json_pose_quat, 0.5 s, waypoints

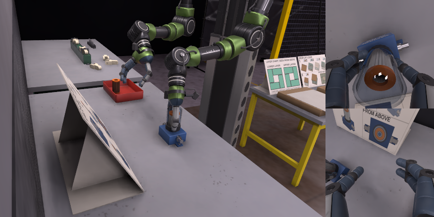R 550 -121 174, 66 14 -74, 21 -98 0, 65, tips 0 -42 146, 12 41 147, -12 41 147. L 549 93 66, -2 -1 -100, 75 67 -2, 47, tips 0 34 145, 12 -30 146, -12 -30 146. Base. Camera 1246 554 523, -73 -54 -43, -62 78 7
{"right": {"position": [0.550, -0.121, 0.174], "rotation": [0.039, -0.927, -0.098, -0.359], "gripper": 0.065, "thumb": [0.000, -0.042, 0.146], "index": [0.012, 0.041, 0.147], "middle": [-0.012, 0.041, 0.147]}, "left": {"position": [0.549, 0.093, 0.066], "rotation": [0.006, -0.409, -0.912, 0.007], "gripper": 0.047, "thumb": [0.000, 0.034, 0.145], "index": [0.012, -0.030, 0.146], "middle": [-0.012, -0.030, 0.146]}, "base": [0.000, 0.000, 0.000]}

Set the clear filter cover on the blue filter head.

{"right": {"position": [0.550, -0.122, 0.174], "gripper": 0.066}, "left": {"position": [0.547, 0.093, 0.070], "rotation": [-0.003, -0.725, -0.689, -0.001], "gripper": 0.033, "thumb": [0.000, 0.005, 0.136], "index": [0.012, -0.010, 0.141], "middle": [-0.012, -0.009, 0.141]}}
